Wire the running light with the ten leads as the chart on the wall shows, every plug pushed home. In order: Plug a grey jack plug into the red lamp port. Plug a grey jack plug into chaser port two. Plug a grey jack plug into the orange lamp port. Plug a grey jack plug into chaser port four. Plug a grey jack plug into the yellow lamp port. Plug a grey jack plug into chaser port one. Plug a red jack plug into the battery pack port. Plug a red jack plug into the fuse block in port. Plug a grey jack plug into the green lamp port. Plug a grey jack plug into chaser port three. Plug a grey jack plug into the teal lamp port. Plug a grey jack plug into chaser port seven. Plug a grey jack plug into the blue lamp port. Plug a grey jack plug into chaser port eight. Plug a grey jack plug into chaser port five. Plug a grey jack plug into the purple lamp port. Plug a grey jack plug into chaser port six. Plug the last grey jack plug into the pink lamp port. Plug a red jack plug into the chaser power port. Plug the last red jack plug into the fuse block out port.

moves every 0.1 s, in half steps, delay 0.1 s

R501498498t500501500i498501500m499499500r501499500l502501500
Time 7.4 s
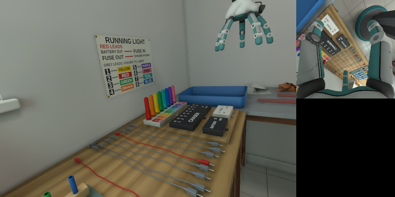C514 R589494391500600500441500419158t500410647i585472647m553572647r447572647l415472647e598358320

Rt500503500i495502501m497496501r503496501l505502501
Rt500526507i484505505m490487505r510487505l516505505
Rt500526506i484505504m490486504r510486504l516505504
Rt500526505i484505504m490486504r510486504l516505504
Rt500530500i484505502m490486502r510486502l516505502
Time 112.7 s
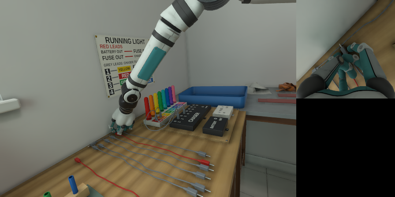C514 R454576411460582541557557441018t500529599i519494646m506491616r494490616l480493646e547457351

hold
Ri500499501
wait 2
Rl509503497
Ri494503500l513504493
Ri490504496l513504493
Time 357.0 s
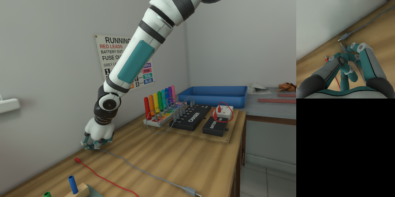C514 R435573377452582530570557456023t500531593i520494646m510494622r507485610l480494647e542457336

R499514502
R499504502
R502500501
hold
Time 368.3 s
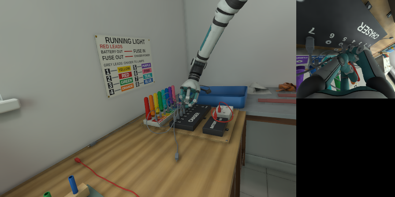C514 R542563434454584470427445458023t500531592i511500642m510494622r507485610l489499643e596440383

R515502506494500511500
R513502505495500509500
R510502503494500506500
hold
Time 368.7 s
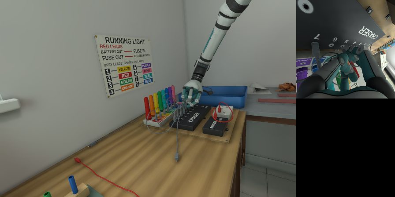C514 R544563435449579466431439461023t500531593i511500641m510494622r507485610l489500642e598443386

R504500500499500502500
hold
hold
hold
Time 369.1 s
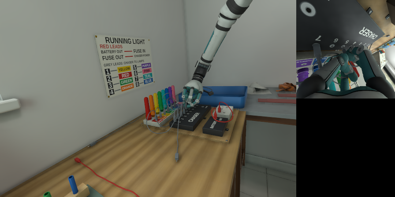C514 R545563436449579466432438461023t500531592i511500641m510494622r507485610l489500642e599444386

R501502498
R501506498
R501510498
R501510498
R501510498
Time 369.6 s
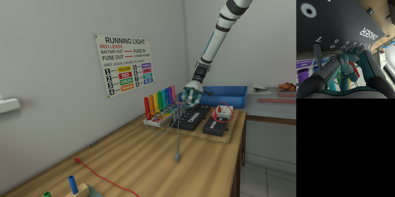C514 R545564436449579466432438461023t500531592i511501641m510494622r507485610l489501642e599444387

R501508498
hold
hold
hold
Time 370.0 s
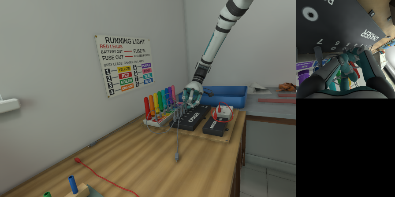C514 R545565436449579466432438461023t500531592i511502641m510494622r507485610l489502641e599445387

hold
Ri506497500l494497500
Ri506496500l494496500
Ri506495500l494495500
R501498498i506496500l494496500
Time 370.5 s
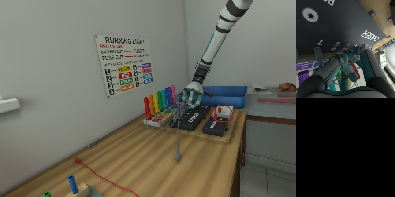C514 R545566436449579466431438461023t500531592i515499640m510494622r507485610l485499641e599446387

Ri507496504l493496504
Ri502498503l497497503
Ri497499502l501499502
Ri496499502l502499502
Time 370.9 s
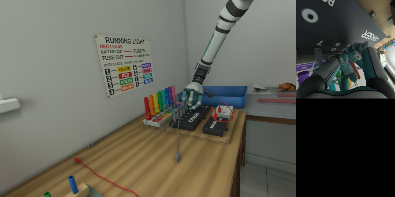C514 R545566436449579466431438461023t500531592i521495643m510494622r507485610l480495644e599445387

Ri498499502
Ri501499503l500499503
hold
hold
hold
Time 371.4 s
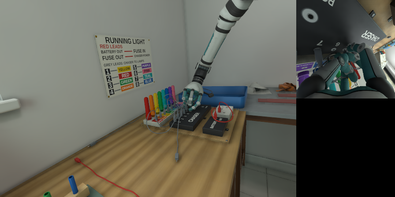C514 R545566436449579466431438461023t500531593i519494647m510494622r507485610l481494647e599445387

R497494496508502489500
R496488495515502476500
R491482491523504462500l499499500
R490480490529506452500
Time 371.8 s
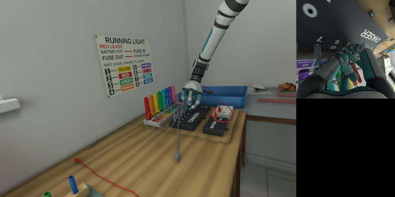C514 R545565436458586472424450458023t500531592i519494647m510494622r507485610l481494647e597441384

R490476490532506449500
R489478492531504451500
R490482493526504462500
R494488494517504473500
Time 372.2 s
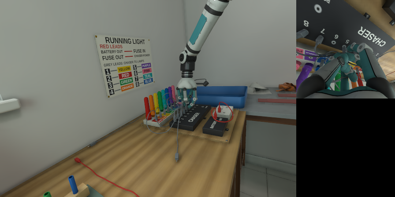C514 R543561434493600496411492454023t500531592i519494647m510494622r507485610l480493647e587431371

R499494497509502484500
hold
hold
Ri493502500l507502500
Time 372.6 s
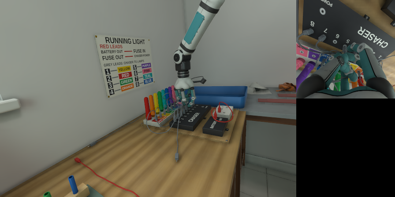C514 R543560434500600500411500455023t500531593i519494647m510494622r507485610l480493647e585430370

hold
Ri493502499l507503499
Ri490503497l510503497
Ri490503496l510504496
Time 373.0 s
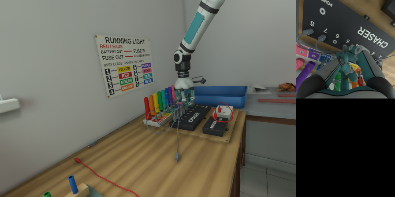C514 R543560434500600500411500455023t500531592i512496646m510494622r507485610l488496646e585430370

Ri490503495l510503495
Ri489503494l512504494
Ri489503494
Ri489502494l511502494
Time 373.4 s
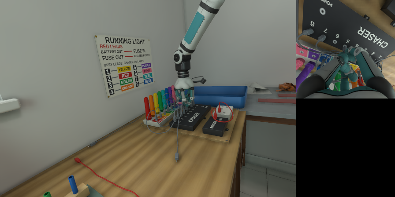C514 R543560434500600500411500455023t500531593i509498646m510494622r507485610l491499646e585430370

hold
Rl510501494
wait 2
R500502500502500501500
R498506499
R501512498
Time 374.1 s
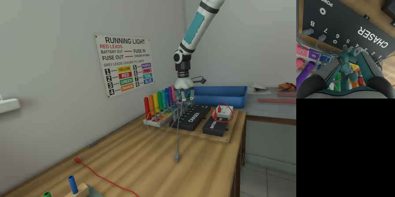C514 R543560434500600500411500455023t500531592i509499646m510494622r507485610l492499646e585430370

R503518499
R504522500
R505524498
R506528497
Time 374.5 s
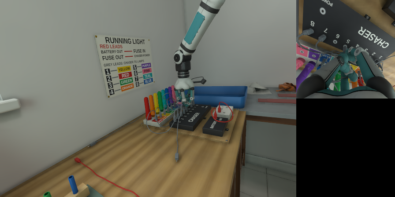C514 R543561434500600501411500455023t500531592i509500645m510494622r507485610l491501645e585431370

R506530497
R505528498
hold
R503518499
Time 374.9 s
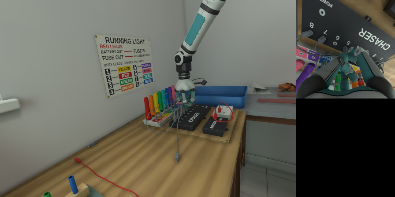C514 R544562434499600501411500455023t500531592i509501644m509494622r507485610l491501645e585431371

hold
hold
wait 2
R504512497
R504508497
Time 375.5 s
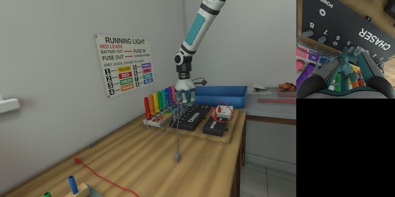C514 R544562435499600501411500455023t500531592i509501644m509494622r507485610l491501645e585431371

R504502497
R504498497
hold
hold
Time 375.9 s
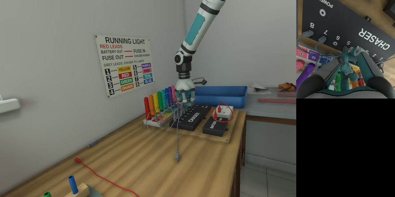C514 R544562434500600500411500455023t500531592i509500645m509494622r507485610l491500645e585431370

Ri506498501l493498501
hold
Ri507498500
R500498500i506498500l494497500
Ri506497500l494496500
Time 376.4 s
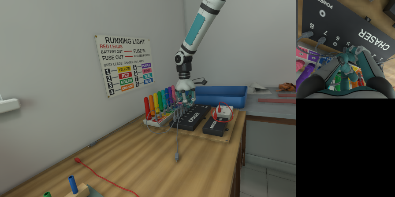C514 R544562434500600500411500455023t500531592i514498645m510494622r507485610l485499646e585431370

Ri505496501
Rl498497501
Ri501498501
hold
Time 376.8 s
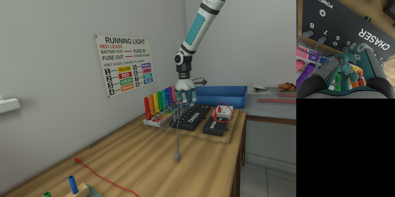C514 R544562434500600500411500455023t500531593i520494646m510494622r507485610l480494647e585431370

hold
R501484498
R498466495498504499500
R492440482493518501500
R481422467488534500500
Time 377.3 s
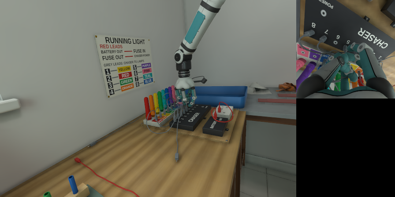C514 R543557434500600499409500458023t500531592i520494646m510494622r507485610l481494647e586427368

R470426447482550499500
R462442432478562499500
R458460422475568496500
R457474415473570492500
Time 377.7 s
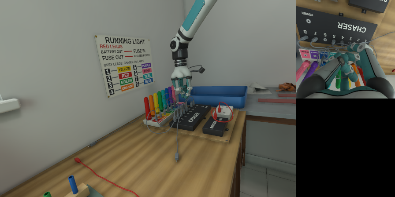C514 R538544423498599489401497489023t500531592i519494646m510494622r507485610l481494647e587423362

R458490409471570491500
R461498408472568489500
R464506407472566485500
R466516408471566482500
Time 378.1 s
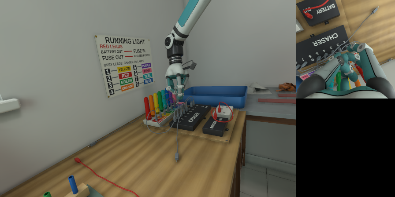C514 R528541404495596472408506540023t500531593i519494646m510494622r507485610l481494647e584421358

R468524408470566479500
R472530410471564478500
R474536410470562477500
R478542411470562475500
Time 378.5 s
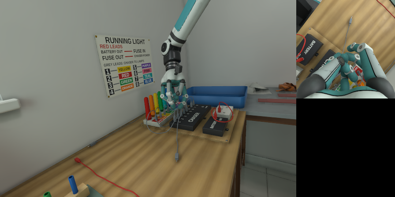C514 R520546382491588454445534576023t500531592i519494646m510494622r507485610l481494647e578423356

R480550416470560472500
R484558421471558470500
R488568430472552469500
R492572443474546472500
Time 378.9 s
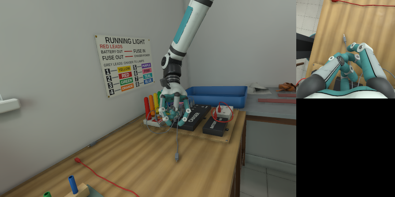C514 R515558363486580441490558581023t500531593i519494646m510494622r507485610l481494647e571430358

R497566464480536478500
R502552480487524486500
R502532492492512493500
R504516497
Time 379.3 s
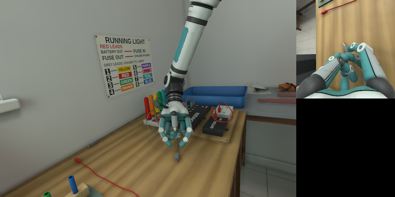C514 R514570357483574435517567572023t500531592i519494646m510494622r507485610l481494647e566437361

R503504499500502500500
hold
hold
hold
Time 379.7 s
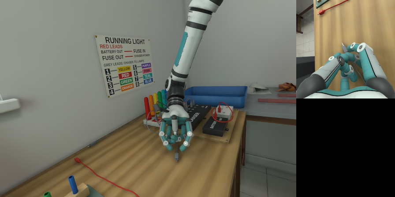C514 R514572356483573434519568571023t500531593i519494646m510494622r507485610l481494647e566439362

hold
hold
R502498501
hold
R504498502
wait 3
R502504496500498500500
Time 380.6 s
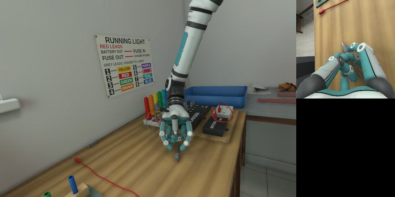C514 R514572356483573434519568571023t500531593i519494646m510494622r507485610l481494647e566439362

R501512494500496500500
R500518491500494500500
R499520490499494502500
R499514493
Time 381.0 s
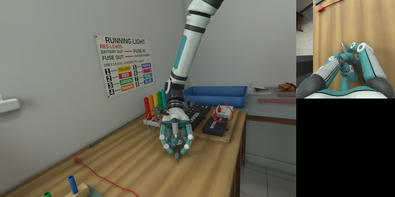C514 R514575355485573433517568571023t500531592i519494646m510494622r507485610l481494647e564441362

R502506496500498500500
R503500499
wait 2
Ri492503498
Ri487504494l507502500
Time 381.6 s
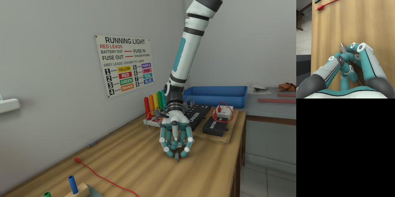C514 R514577354486573433515568571023t500531593i519494646m510494622r507485610l481494647e563443363

Ri487505492l514505492
Ri487505492
Ri488504492l511505493
Ri487501492
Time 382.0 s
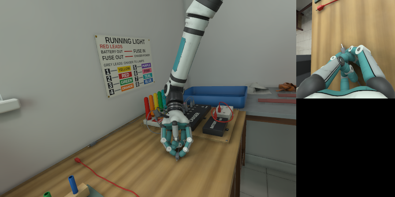C514 R514577354486573433516568571023t500531592i509499641m510494622r507485610l487496644e563443363

Ri488500492
Ri489500493
hold
hold
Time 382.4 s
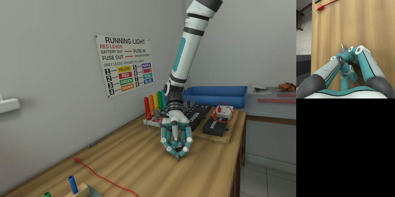C514 R514576354486573433516568571023t500531593i508499641m509494622r507485610l486496645e563443362

R504486500
R504468505502500501500
R509438521505498507500
R517416536509492512500
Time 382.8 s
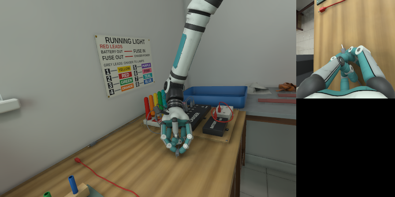C514 R515572355485574434515568572023t500531592i508499641m509494622r507485610l486497645e564441362

R524410552521484525500
R526418564533476536500
R530428571542468539500
R530438575545466538500
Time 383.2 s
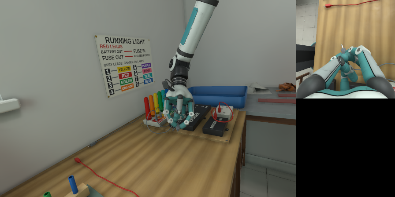C514 R519554368477581446491554584023t500531593i508499641m509494622r507485610l486497645e576425357

R530448578550464534500
R531454581552464530500
R532460583555462525500
R532466588556460519500
